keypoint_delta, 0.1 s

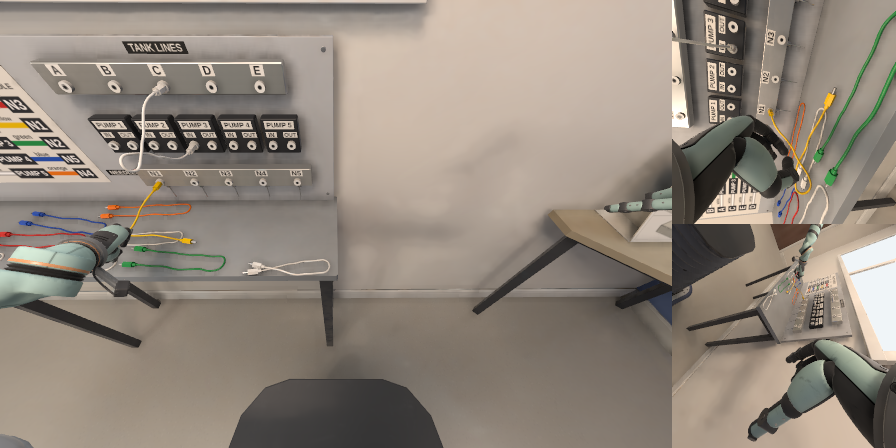R 444 224 212, 12 88 45, -97 0 26, 60, tips 13 -11 103, 13 89 104, 5 36 63. L -483 420 286, -53 82 20, -7 19 -98, 0, tips 15 -31 90, 16 -49 92, 6 -36 62. Base. Head 0 43. Camera 1380, 0 76 65, 100 0 0

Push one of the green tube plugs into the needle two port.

R501500500505501500496501502t500500500i501500500m500499500 L501499500500501500500501500t500499499i500500500m500500500 B484534500
